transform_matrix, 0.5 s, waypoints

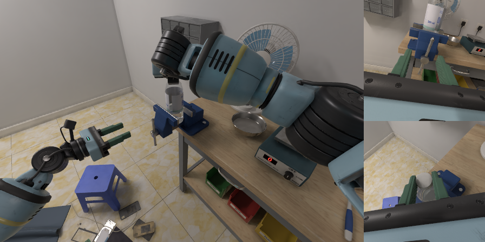R 723 74 268, 81 10 -58, 13 -99 1, 30. L 589 241 117, 70 -71 -6, -71 -70 0, 50. Camera 209 6 493, 76 6 -64, 7 -100 0
right matrix: 0.572 0.127 0.810 0.723 0.081 -0.992 0.099 0.074 0.816 0.009 -0.578 0.268; gripper: 0.030
left matrix: 0.040 -0.710 0.703 0.589 -0.041 -0.705 -0.708 0.241 0.998 -0.001 -0.058 0.117; gripper: 0.050

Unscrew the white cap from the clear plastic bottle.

right matrix: 0.407 0.710 0.574 0.722 0.432 -0.704 0.564 0.073 0.805 0.018 -0.593 0.267; gripper: 0.000
left matrix: 0.040 -0.710 0.703 0.589 -0.041 -0.705 -0.708 0.242 0.998 -0.001 -0.057 0.117
